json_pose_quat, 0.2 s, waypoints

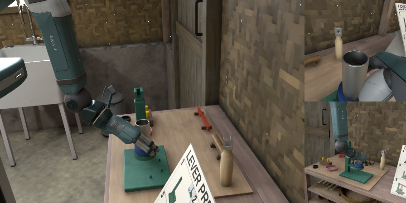R 601 -22 108, 42 43 -80, 71 -70 0, 69, tips 15 5 124, 24 89 125, 7 89 125. Base. Camera 761 -727 584, -16 89 -42, 99 15 -7
{"arm": {"position": [0.601, -0.022, 0.108], "rotation": [0.122, -0.876, -0.365, -0.291], "gripper": 0.069, "thumb": [0.015, 0.005, 0.124], "index": [0.024, 0.089, 0.125], "middle": [0.007, 0.089, 0.125]}, "base": [0.000, 0.000, 0.000]}

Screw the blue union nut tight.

{"arm": {"position": [0.601, -0.022, 0.109], "rotation": [0.106, -0.872, -0.412, -0.243], "thumb": [0.014, 0.004, 0.124]}}
